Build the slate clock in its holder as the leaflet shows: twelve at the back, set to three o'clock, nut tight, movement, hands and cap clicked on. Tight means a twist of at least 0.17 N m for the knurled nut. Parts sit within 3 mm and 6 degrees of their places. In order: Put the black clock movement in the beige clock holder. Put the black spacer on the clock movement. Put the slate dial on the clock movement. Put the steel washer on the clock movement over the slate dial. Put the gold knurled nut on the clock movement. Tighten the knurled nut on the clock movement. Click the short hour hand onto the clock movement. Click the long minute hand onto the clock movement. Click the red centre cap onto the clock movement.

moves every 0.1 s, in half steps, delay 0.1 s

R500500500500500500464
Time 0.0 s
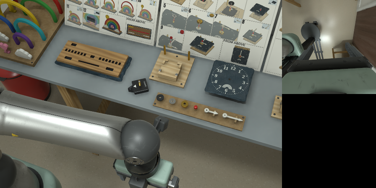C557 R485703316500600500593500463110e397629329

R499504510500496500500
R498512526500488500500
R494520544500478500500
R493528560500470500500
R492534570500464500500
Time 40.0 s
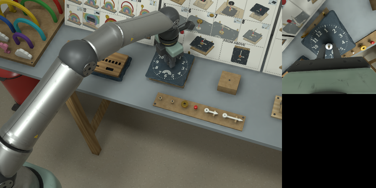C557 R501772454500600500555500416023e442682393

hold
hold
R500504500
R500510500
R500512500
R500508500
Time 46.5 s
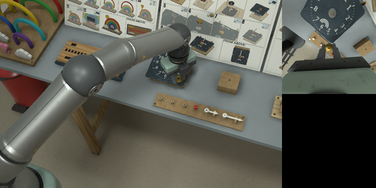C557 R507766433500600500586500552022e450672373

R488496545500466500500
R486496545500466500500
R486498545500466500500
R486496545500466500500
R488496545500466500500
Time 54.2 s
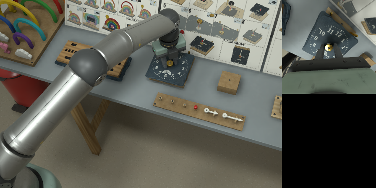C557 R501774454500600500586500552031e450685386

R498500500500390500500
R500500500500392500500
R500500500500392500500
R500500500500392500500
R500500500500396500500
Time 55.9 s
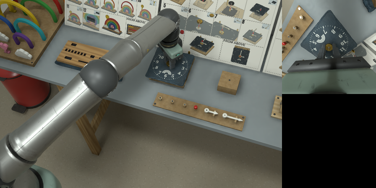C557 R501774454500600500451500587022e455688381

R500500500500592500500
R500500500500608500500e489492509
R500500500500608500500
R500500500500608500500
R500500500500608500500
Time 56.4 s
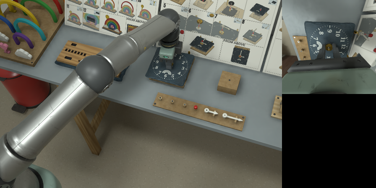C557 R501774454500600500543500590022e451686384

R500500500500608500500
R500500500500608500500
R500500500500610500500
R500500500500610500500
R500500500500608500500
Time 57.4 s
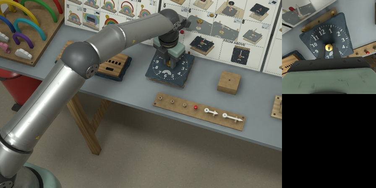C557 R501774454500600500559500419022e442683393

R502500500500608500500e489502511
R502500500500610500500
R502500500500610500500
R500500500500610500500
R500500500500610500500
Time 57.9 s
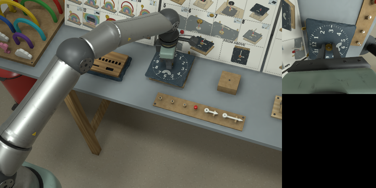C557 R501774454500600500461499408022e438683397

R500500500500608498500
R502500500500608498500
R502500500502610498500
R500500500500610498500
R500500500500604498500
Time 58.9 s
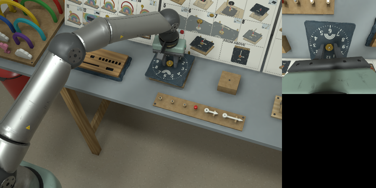C557 R501774454500600500404500527031e432685404

R500500500500492500500
R500500500500454500500
R500500500500412500500
R500500498500394500500
R500500500500392500500
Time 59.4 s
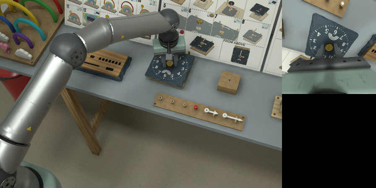C557 R501774454500600500404500473031e434684401

R500500500500392500500
R500500500500392500500
R500500500500392500500
R500500500500392500500
R500500500498390500500
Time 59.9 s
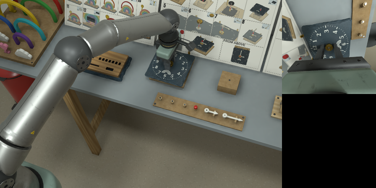C557 R501774454500600500474501403031e438683397

R500500498498390500500
R500500500500392502500
R500500500500392502500
R500500500500392500500
R500500500500392500500
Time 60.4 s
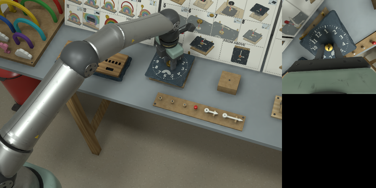C557 R501774454500600500570500428031e443683393

R500500500500392500500
R500500500500392500500e522504480
R500500500500392500500
R502500500500392500500
R500500500500390500500
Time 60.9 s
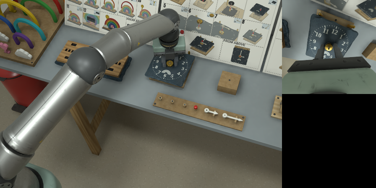C557 R501774454500600500597500523031e448684388

R500500500500392500500
R500500500500392500500
R498500500500392500500
R500500500500392500500
R500502500500392500500
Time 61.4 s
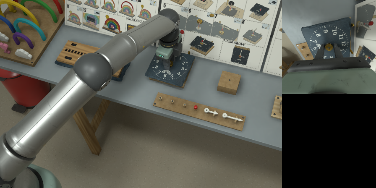C557 R501774454500600500530500595031e452686384

R500502500500392500500
R500500500500396500500
R500500500500424500500
R500500500500454500500
R500500500500478500500
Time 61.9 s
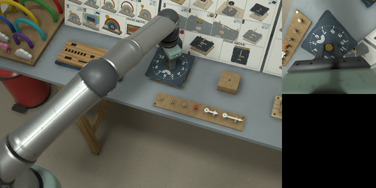C557 R501774454500600500453500588031e455688381

hold
hold
R500500500500502500469
hold
hold
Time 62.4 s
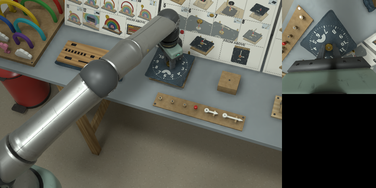C557 R501774454500600500451500587023e455688381

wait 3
R500500500500546500500
R500500500500592500500
R500500500500606500500
R500500500500608500500e489492509
R500500500500610500500
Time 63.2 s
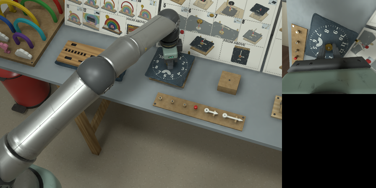C557 R501774454500600500513500599023e452686383

R500500500500608500500
R500500500500608500500
R500500500500608500500
R500500500500608500500
R500500500500610500500
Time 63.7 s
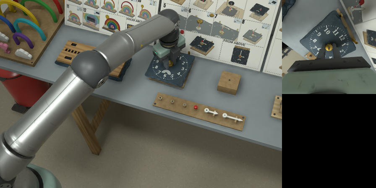C557 R501774454500600500592500540023e448684387

R500500500500610500500
R500500500498608500500
R500500500500608500500
R502498500500610500500
R502498500500610500500
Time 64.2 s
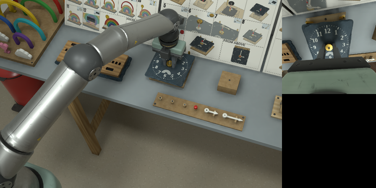C557 R501774454500600500581500441023e443683392

R502498500500608500500
R502498500500608498500
R502498500500608498500
R502498500500608500500
R502498500500608500500
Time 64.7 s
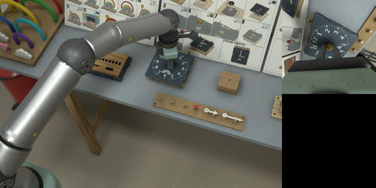C557 R501774454500600500491500400023e439683397

R502498500500610500500e489502511
R502498500500610500500
R502498498500608498500
R502498498498608498500
R502498498498608500500
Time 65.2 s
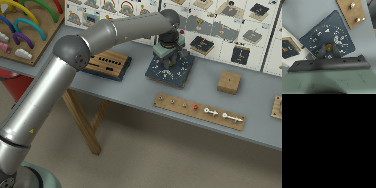C557 R501774454500600500410500457023e435684401

R500498498500604500500
R500498500500578498500
R500498498500546500510
R500498498500520500509
hold
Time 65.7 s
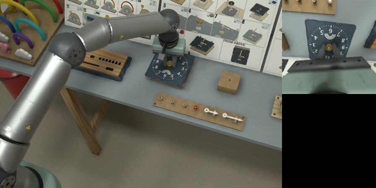C557 R501774454500600500404500526033e432685403

hold
R500502502498492500500
R500502500498454500500
R500500500500412500500
R500498500500394500500
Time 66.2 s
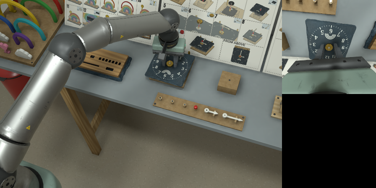C557 R501774454500600500400500503032e433685402

R500500500500392500500
R500500500500392500500
R500500498500392500500
R500500500500392502500
R500500500500392502500
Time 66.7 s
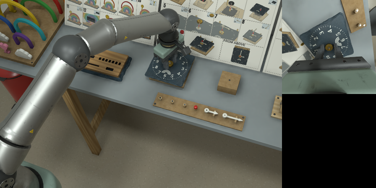C557 R501774454501600500446500416032e438683398

R500500500500390500500
R500500500500390500500
R500500500500392500500
R500500500500392500500
R500500500500392500500
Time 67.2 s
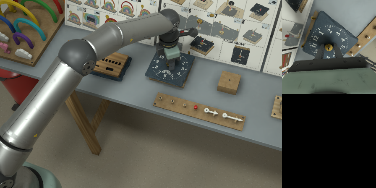C557 R501774454500600500545500410032e442683393

R500500500500392500500
R500500500500392500500
R500500500500392500500
R500502500498390500500
R500500500500392500500e522508480
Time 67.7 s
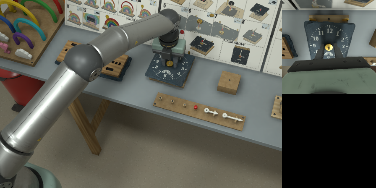C557 R501774454500600500600500492032e446683389

R500500500500392500500
R502500498500392500500
R498500502500392500500
R500500500500392500500
R500500500500390500500
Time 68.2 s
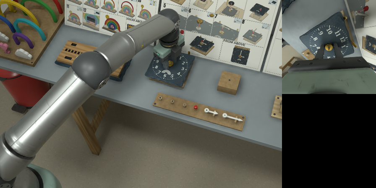C557 R501774454500600500558500582032e451686384

R500500500500390500500
R500500500500392500500
R500500500500398500500
R500500500500424500500
R500500500500454500500
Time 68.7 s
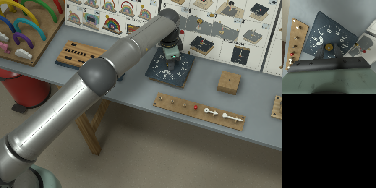C557 R501774454500600500464500593032e454688381

R500502500500480500500
hold
R500500500500500500500
R500500500500500500469
hold
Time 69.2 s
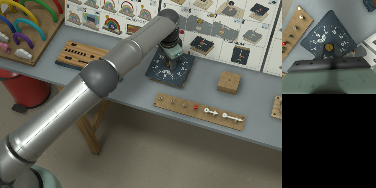C557 R501774454500600500451500587032e455688381

R500500500
hold
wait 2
R500500500500546500500
R500500500500592500500
R500500500500608500500
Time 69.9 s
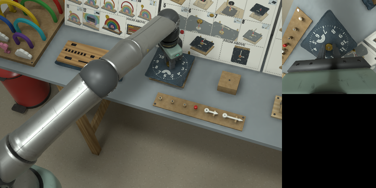C557 R501774454500600500473500596022e454687382

R500500500500608500500
R500500500500608500500e489492509
R500500500500608500500
R500500500500610500500
R500500500500610500500
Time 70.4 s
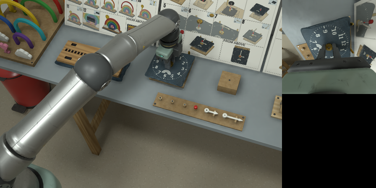C557 R501774454500600500568500573022e450685386

R500500500500608500500
R500500500500608500500
R500500500500610500500
R500500500500608500500
R500500500500608500500
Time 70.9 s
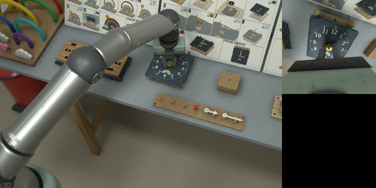C557 R501774454500600500598500478022e445683390

R502498500500610500500
R502498500500608500500
R502498500500608500500
R502498500500608500500
R502498500500608500500
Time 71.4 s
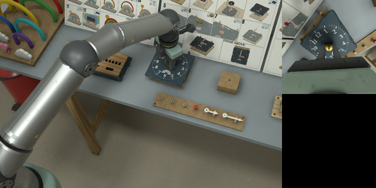C557 R501774454500600500531500405022e441683395

R502498500500610500500
R502498500500610500500
R502498500500608500500
R502498500500608500500
R502498498498608500500e489506511
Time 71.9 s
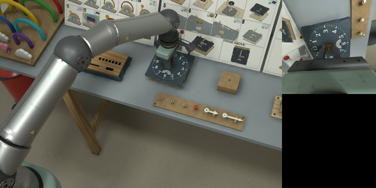C557 R501774454500600500434500425022e436684400

R502498498498608500500
R502498498500608500500
R500498498500604500500
R500498498498576500500
R500498498498546500510
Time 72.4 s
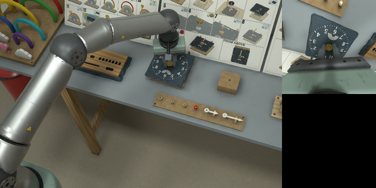C557 R501774454500600500401500513022e433685403

R500498498500522500509
hold
hold
R500502502498490500500
R500500500498452500500
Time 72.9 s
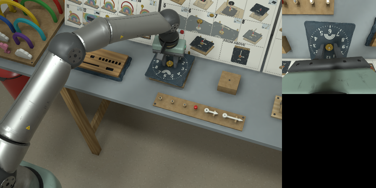C557 R501774454500600500404500526031e432685403

R500500500500414500500
R500500500502396500500
R500500500500392500500
R500500500500390500500
R500500500500392500500
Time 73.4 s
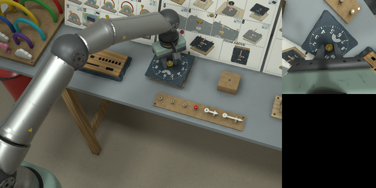C557 R501774454500600500417500445031e436683399

R500500500500392500500
R500500500500390500500
R500500500500392500500
R500500500498392500500
R500500500498392500500
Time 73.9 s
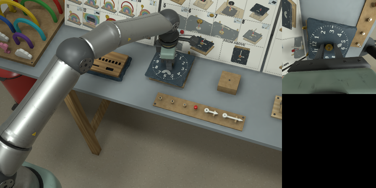C557 R501774454500600500505500400031e440683395

R500500500500392502500
R500500498500392502500
R500500500500392500500
R500500502500390500500
R500500500500390500500
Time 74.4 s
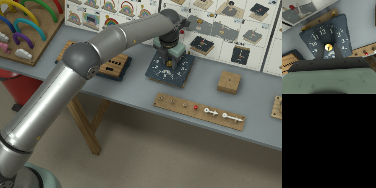C557 R501774454500600500588500453031e445683391

R500500500500392500500
R500500500500392500500
R500500500500392500500
R500500500500392500500e520508480
R500500500500392500500
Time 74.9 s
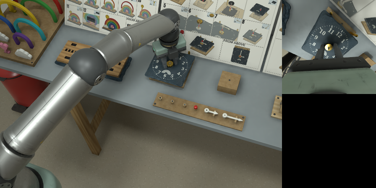C557 R501774454500600500586500552031e449685386

R500500500500392500500
R500500500500392500500
R500502500500390500500
R500502500500392500500
R498500500500398500500
